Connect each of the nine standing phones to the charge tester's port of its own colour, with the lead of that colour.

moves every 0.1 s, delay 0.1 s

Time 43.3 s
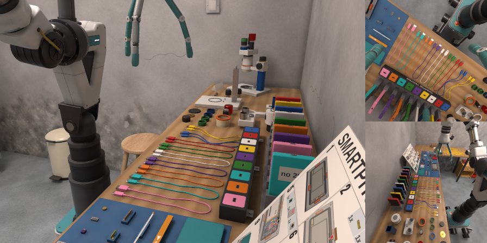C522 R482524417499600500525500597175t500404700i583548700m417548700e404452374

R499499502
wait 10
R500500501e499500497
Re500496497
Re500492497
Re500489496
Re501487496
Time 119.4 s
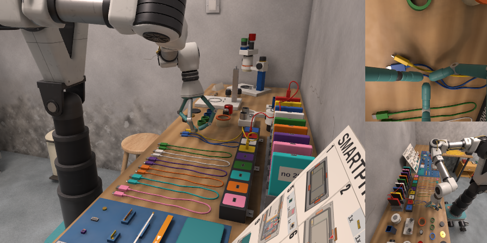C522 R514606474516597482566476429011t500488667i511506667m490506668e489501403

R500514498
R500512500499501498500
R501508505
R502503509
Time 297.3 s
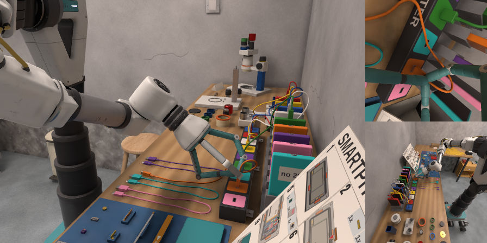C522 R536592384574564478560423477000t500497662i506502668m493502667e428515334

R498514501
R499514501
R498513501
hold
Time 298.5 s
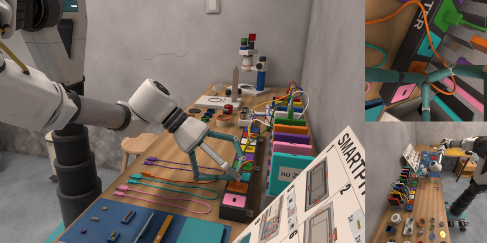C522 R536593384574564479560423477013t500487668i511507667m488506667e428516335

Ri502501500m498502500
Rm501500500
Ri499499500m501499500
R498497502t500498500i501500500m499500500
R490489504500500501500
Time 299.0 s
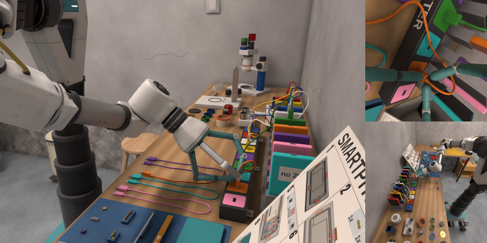C522 R536593384574564478560423477015t500487668i512507667m488507667e428516335

R482480506501500503500t500498500e490486493
R476473507503500509500
R475472509505500515500
R475477510506500519500
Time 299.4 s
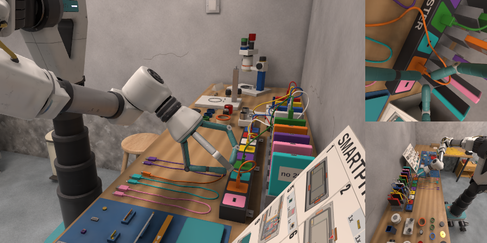C522 R528585386566573481568431474018t500485668i514507668m487507667e425510332

R475483512507500521500t500503500i497499500m502499500
R475489513507501522500t500503498i497499498m503498498
R475492513508502522500t500509495i490495495m510495495
R475495514508502522500t500502499i498499499m502499499e508478501
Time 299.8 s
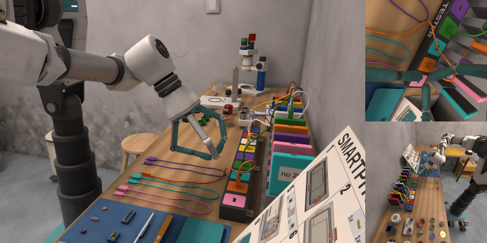C522 R519583390549586487581450469009t500489666i510506666m490505665e427502332

R474497514508502522500t500506497i494496497m506497497
R473498515507502522500t500496503i504502503m496502503
R472500516507502522500
R471502517508502522500
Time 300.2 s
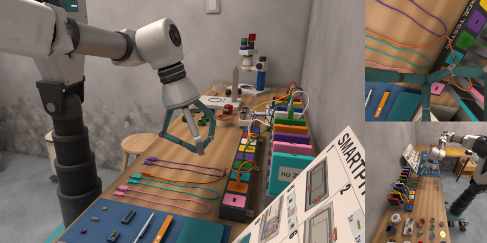C522 R509583395525597494590475464008t500489667i509505666m491505666e431496333

R470504517508503522500
R467508518508502522500
R465511519508502521500e509497504
R463516520508502521500
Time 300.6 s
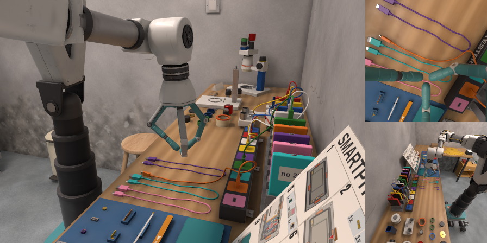C522 R496586401500600503592501460011t500488667i510506667m490506667e434495334

R462518521507502521500
R463520520507502520500
R468520517506502517500
R475519513504502513500
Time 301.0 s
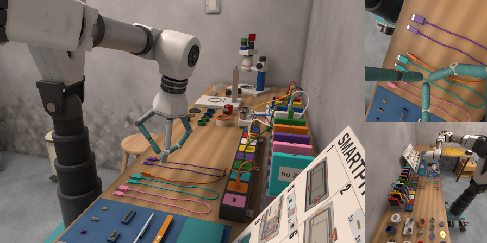C522 R483593408477597512588526459011t500488667i510506667m490506667e438497336

R482517510503501509500
R489513507
R494509504
R497505502
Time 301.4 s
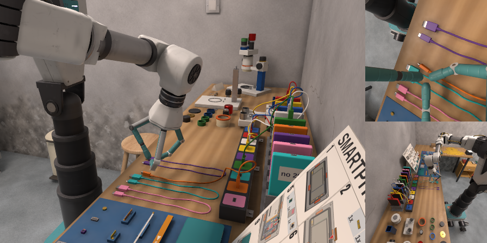C522 R477598411470594515585534459011t500488667i510506667m490506667e440500337

hold
hold
hold
R502501499497500495500
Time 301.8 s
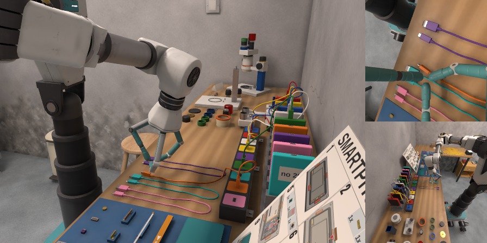C522 R477599411470594515585533459011t500488667i510506667m490506667e440501337

R504502497494500489500
R506503495492500484500
R506504495491500482500
R507504495491501482500
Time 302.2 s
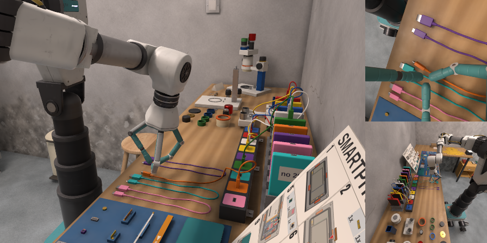C522 R480600408484599507589517457011t500488667i510506667m490506667e436501336

R507505496491501482500e488506495
R508504496492500482500e488506495
R507505496492500481500
R507507496491500481500
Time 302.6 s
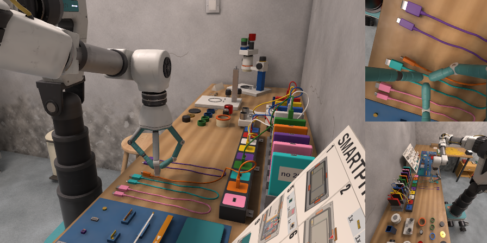C522 R485603405508600496589491456011t500488667i510506667m490506667e433504334

R506509496492500482500
R505512497494500487500
R503514499496500492500
R501514500
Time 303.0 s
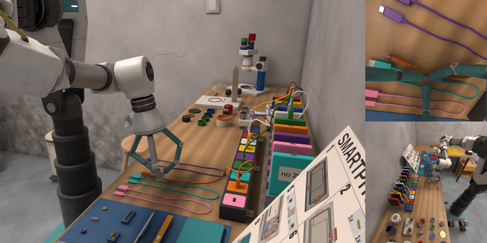C522 R487606404522597489587476457011t500488667i510506667m490506667e431509334

R501511502
R501506506
R502502510
R504500513e511501505
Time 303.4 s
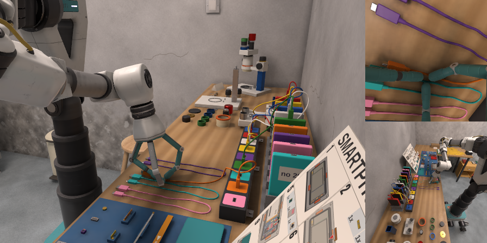C522 R488609405523597489587475458011t500488667i510506667m490506667e433512336

R504499514e512500506
R503496510t500499501
R501492505
hold
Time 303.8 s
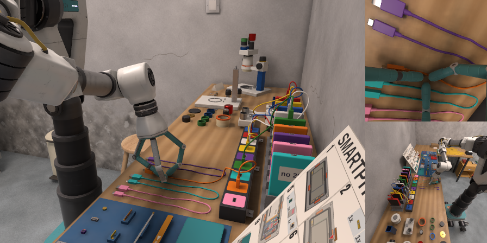C522 R489609408523597489587475457011t500488668i510506667m490506667e437512337

R499495501
hold
hold
hold
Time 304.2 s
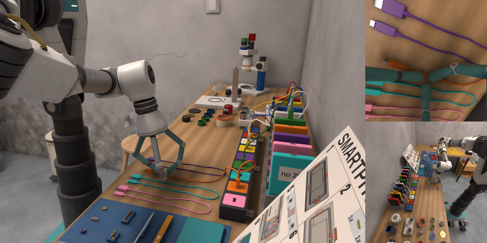C522 R489608408523597489587475457011t500487668i510506667m490506667e437511337

R498489501501500502500t500497500i503502501m497502501
R497481502503500505500
R494479503505500511500
R492484504507500516500
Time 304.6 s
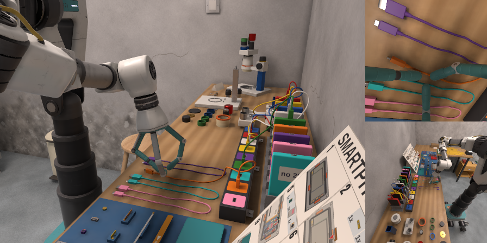C522 R488603409518598491588480457017t500485668i513508668m487507668e436508336

R491489504509500519500
R490492505510500520500t500503500i498499500m502499500e504482500
R490493505510500521500t500505497i495497497m505497497
R490493505510500521500t500502500i498499500m502499500
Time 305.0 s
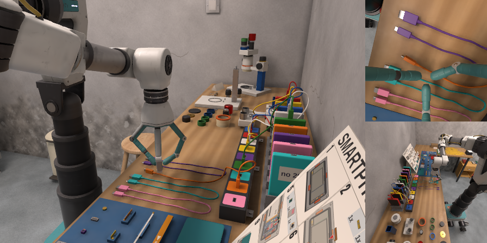C522 R483600410492600503590509456011t500488666i510506667m490506666e438502336

R491494506509500519500t500504497i495497497m505497497
R491495505508500516500t500499501i501501501m499501501
R493496504507500513500
R495496503505500510500t500498502
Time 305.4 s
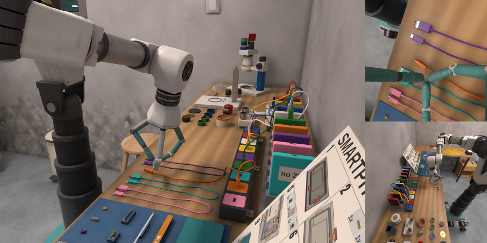C522 R479599412474596513586529458011t500488667i510506667m490506667e441500338

R496497503503500507500
hold
hold
hold
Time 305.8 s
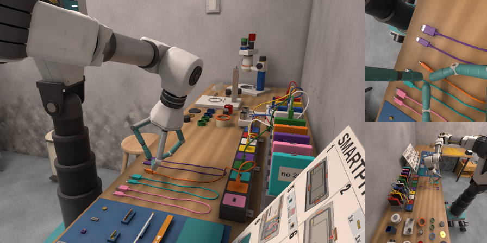C522 R478598413469594515584534459012t500487667i511506667m490506667e442500338

hold
R500504502502499504500
R500509503504498509500
R501513504506497512500
R501515505506497512500
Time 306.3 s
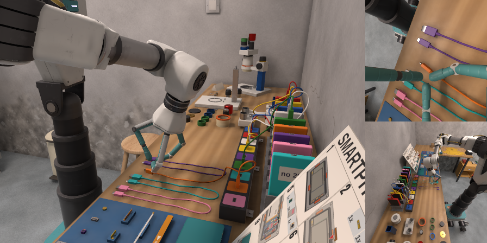C522 R478601413461591518582543462012t500487667i511506667m490506667e445503340

R500515504504498508500
R499514503502499505500
R498511502501499502500
R497508502
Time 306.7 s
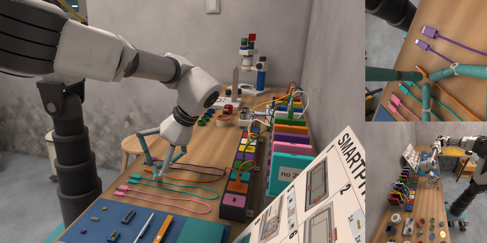C522 R477606414454586520579551465012t500487667i511506667m490506667e448506343

R497506503e500500500
R497504503
R498504502
R498505501
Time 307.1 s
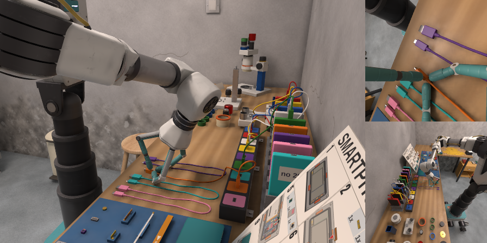C522 R477608415454586520579550466012t500487667i511506667m490506667e449507344

R498505501
R498506501
Ri500500501m499500501
hold
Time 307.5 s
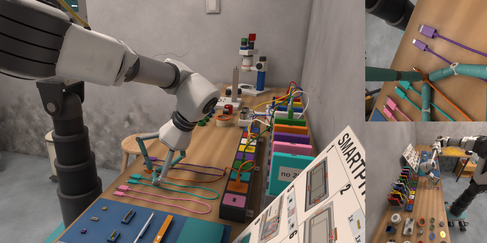C522 R477608415455587520580550466012t500486667i511505667m489505667e449507344

hold
Rt500504501i496498501m504498501
hold
Ri495498500
Ri495498500m500501500
Rt500505500i495498499
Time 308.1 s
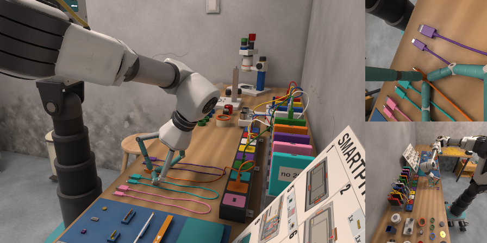C522 R477608415454587520580550466008t500487667i508503668m491504668e449507344

Ri495498499
Ri499500499
R498506501
hold
Rt500501500i498500499m501500499
Rt500503498i495498497m504498497
Rt500505498i493497496m506497497
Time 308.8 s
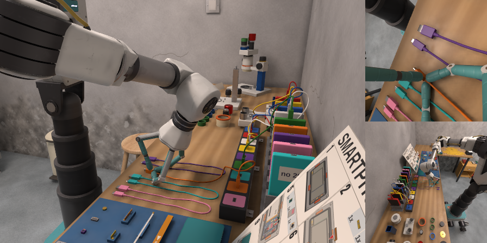C522 R477608415454587520580550466007t500487667i506502667m491504667e449507344

hold
hold
R497501501
R497497501
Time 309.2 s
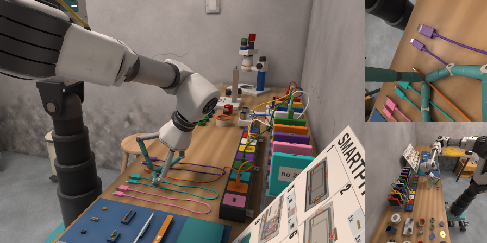C522 R477608415454587520580550466006t500489665i506502667m491504667e449507344

R497494501
R498490501
R498487501m506497497
R499485501t500502500i493497496m507498497
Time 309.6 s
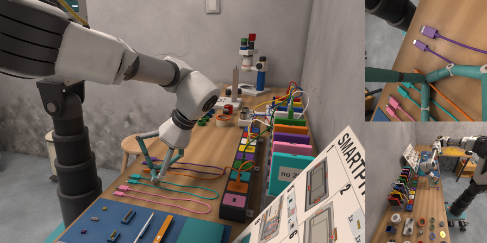C522 R476606415454586520579550466003t500492665i506502668m491503667e448506343

R499482501
R500478501
R500476501t500502499i492497496m507498497
R499477501
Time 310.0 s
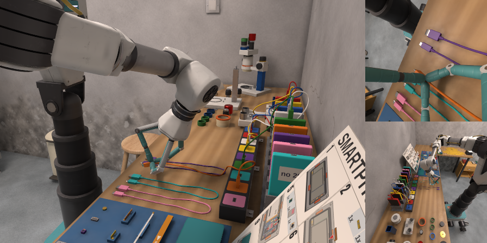C522 R476599415454586520579550466003t500492665i506502668m491503667e447503342

R499484501
hold
hold
hold
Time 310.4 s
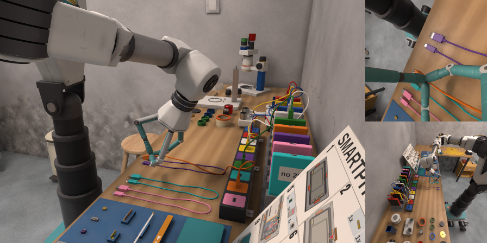C522 R476595415454586520579550466002t500492665i506502668m491503668e447501341

hold
R504487501499500497500t500504498i489495493m510496494
R509473500498500493500t500506497i487494492m513495493
R515456499497500489500e492474494
R519447498496500486500m513494492e488469492
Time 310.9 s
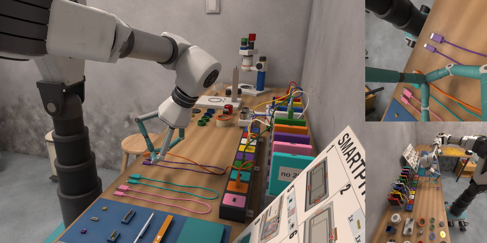C522 R479590415458589519582546465000t500494664i505501668m492502667e445497340

R525443498496499484500t500505498i486494492e490467494
R529443497495499482500m513495493
R534446496495499481500
R538449495494499480500
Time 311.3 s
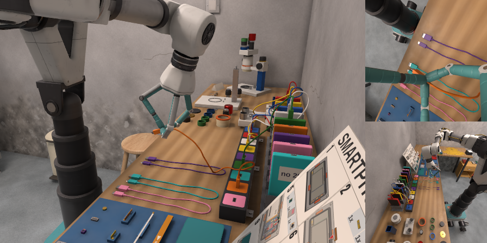C522 R489572413476596514589528464000t500495664i505501668m492502668e442486339

R540453495494499479500i486494491
R543457495494499478500
R545462494494499478500
R547466494494499478500e498490500
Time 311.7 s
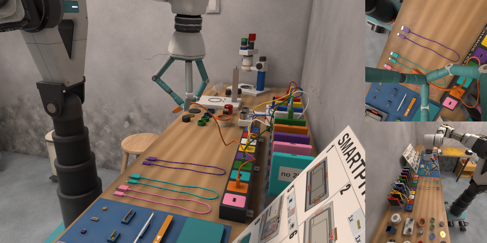C522 R505557410500600507593502464000t500495664i505501668m492502668e441480339

R549470494494500478500e500492501
R551475494494500477500e502496502
R554482493494499477500e504503502
R557489492494499477500e506509502
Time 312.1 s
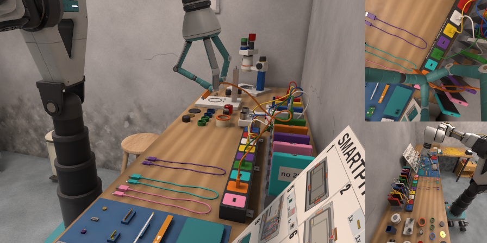C522 R526546407529596500590473466000t500495664i505501668m492502668e443478340

R558496492494499478500e509512504
R559503493494499479500e511516504
R559508492495499480500e512520505
R558512492495499481500e513523506
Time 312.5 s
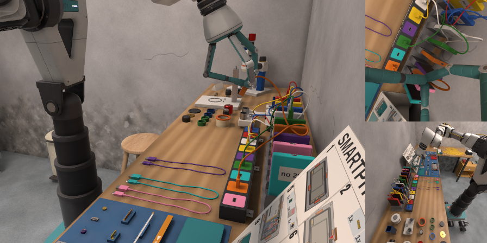C522 R549546403551586494581450469000t500495664i505501668m492502668e447482342

R551516494496499484500
R542520495497500488500
R529521497498500492500
R518520498
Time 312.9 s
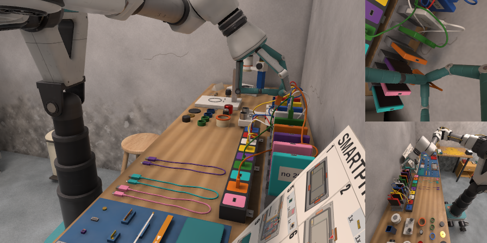C522 R564551401563577491573438471000t500495664i505501668m492502668e452490345

R508515500
R503510501
hold
hold
